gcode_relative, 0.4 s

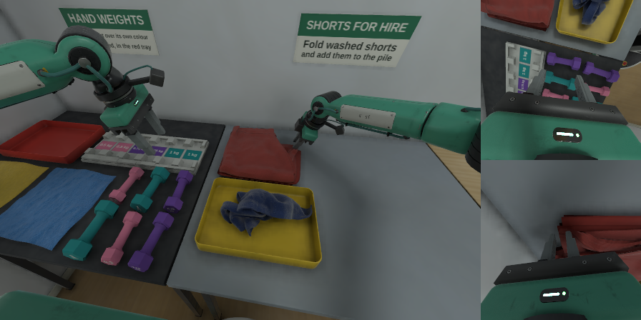R 777 -115 855, 25 24 -94, -97 5 -24, 21. L 489 281 1043, 16 -20 -97, -99 -5 -15, 60. Base. Head 9 43. Camera 137 14 1341, 72 11 -69, 15 -99 0

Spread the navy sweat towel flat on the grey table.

T1 G91 G1 X-1.7 Y-24.8 Z-2.1
